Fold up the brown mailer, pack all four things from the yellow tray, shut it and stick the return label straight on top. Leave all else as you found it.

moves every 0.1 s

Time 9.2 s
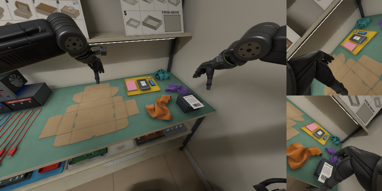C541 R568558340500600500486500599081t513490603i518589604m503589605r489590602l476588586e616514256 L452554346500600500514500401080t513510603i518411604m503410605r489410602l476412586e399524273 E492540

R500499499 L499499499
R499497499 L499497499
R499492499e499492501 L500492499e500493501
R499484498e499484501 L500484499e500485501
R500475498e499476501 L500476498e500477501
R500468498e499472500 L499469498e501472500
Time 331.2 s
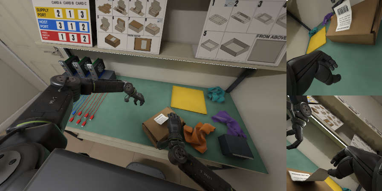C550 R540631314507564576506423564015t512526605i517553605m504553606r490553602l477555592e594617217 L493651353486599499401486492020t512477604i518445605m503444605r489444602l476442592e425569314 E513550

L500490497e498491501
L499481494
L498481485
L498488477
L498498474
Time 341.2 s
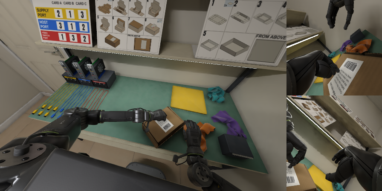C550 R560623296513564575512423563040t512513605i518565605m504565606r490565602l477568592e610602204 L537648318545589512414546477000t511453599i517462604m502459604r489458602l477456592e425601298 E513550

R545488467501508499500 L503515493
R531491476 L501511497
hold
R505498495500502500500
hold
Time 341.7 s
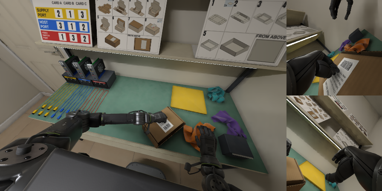C550 R570620289517564575515423562040t512513605i518565605m504565606r490566602l477568592e618588200 L537651317545588512415547478000t511453599i517462604m502459604r489458602l477456592e427604296 E513550

hold
hold
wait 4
L500492498
L502483494
R499500499 L508482487
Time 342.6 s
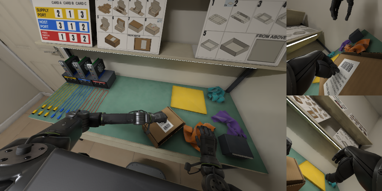C550 R570621289518564575515423562040t512512605i518565605m504565606r490566602l477568592e618588200 L538649317545588512414547477000t511452599i517462604m502460604r489458602l477456592e426603296 E513550

L512489481e507506496
L514499478e510511492
L512507481
L508513487
L503515493
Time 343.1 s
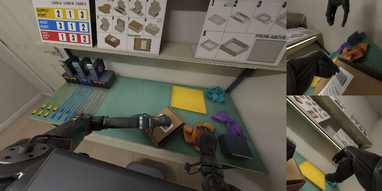C550 R570621289518564575515423562040t512512605i518565605m504565606r490566602l477568592e618588200 L543649310545589512414547477000t511452599i517462604m502460604r489458602l477456592e430608293 E513550

L500511497
L499506499
hold
hold
hold
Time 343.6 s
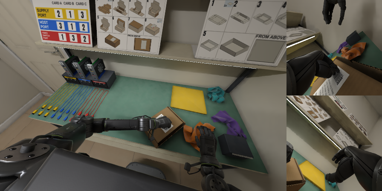C550 R570621289518564575515423562040t512512605i518565605m504565606r490566602l477568592e618588200 L543651309545588512415547477000t511452599i517462604m502460604r489458602l477456592e430609292 E513550

hold
L498490500499499501500t507478484i498517490r500500501
L498481501498497503500t504493497i499503499m501499500r499489504l498491502
L497479503497493508500t502529508i502473505m499475504r499473504l496474501
L495485505495490513500t500551506i503455502m500458503r498456499l499464496
R499499499 L494491507493488516500t501552505i502456499m500459501r500466498l500470494
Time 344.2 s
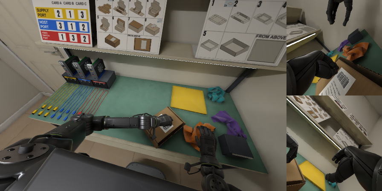C550 R570621289518564575515423562040t512513605i518565605m504565606r490566602l477568592e618588200 L542646310537592512413539470020t511472606i519440609m501439608r488432606l473433594e431607294 E513550

L494495508492487517500t502539497i499471495m502473497r502481497l503481493
L494497509492486517500m502487497r502492498l502490495
L494498509492486517500t501508498
L494498509492486518500
L494498508493487517500e522492513
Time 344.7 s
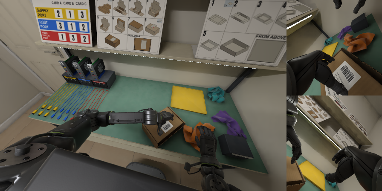C550 R570621289518564575515423562040t512512605i518565605m504565606r490566602l477568592e618588200 L539645314512599505414513450080t513510603i518415605m504411605r489411603l477415587e438605298 E513550

L495498505495491512500
hold
hold
hold
hold
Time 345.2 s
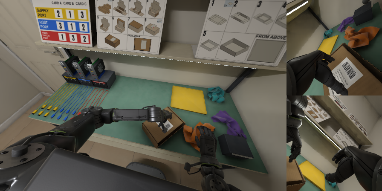C550 R570621289518564575515423562040t512512605i518565605m504565606r490566602l477568592e618588200 L537645315501600501418502443080t513510603i518415605m504411605r489410603l477414587e442604301 E513550

hold
hold
hold
L498500500
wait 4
L498506499
L498512499
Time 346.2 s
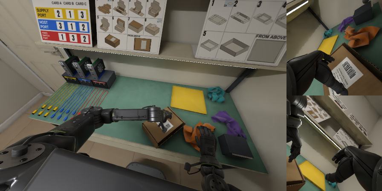C550 R570621289518564575515423562040t512512605i518565605m504565606r490566602l477568592e618588200 L537646316501600501418502443080t513510603i518415605m504411605r489410603l477414587e441604301 E513550

L498515499
L499514500
L499512500
L499510499
L499507499
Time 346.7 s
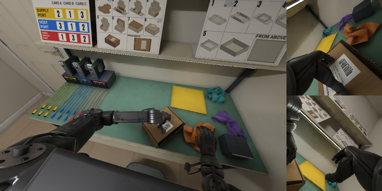C550 R570621289518564575515423562040t512512605i518565605m504565606r490566602l477568592e618588200 L537651316501600501418502443080t513510603i518415605m504411605r489410603l477414587e441606299 E513550

hold
hold
hold
L489502506499505501500
L479502513499510501500m500500501
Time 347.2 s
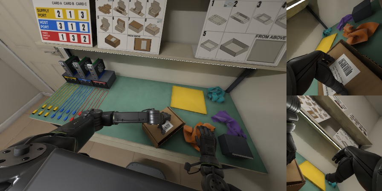C550 R570621289518564575515423562040t512513605i518565605m504565606r490566602l477568592e618588200 L537652316502600502418503443080t513511603i518415605m503410605r489410603l477414587e441606299 E513550

L470502519499514501500
L467502521499515501500i500496499
L465502522500516501500t498500500i500496499m498504502
L465502522500516501500i500496499m498506502
L465503523500516500500t497500500
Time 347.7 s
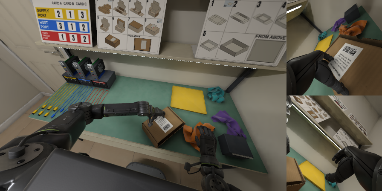C550 R570621289518564575515423562040t512512605i518565605m504565606r490566602l477568592e618588200 L525652324502600501407502464080t515511603i518411604m504405605r489410603l477414587e429597303 E513550

L465503523499515500500m498508501
L465503522499516501500t497499500i499500500m499510501
L465503522499516501500t496499500i500499500m499511501e484475509
L465503522500516501500t495498500m500511502
L466503522500516500500m500512502
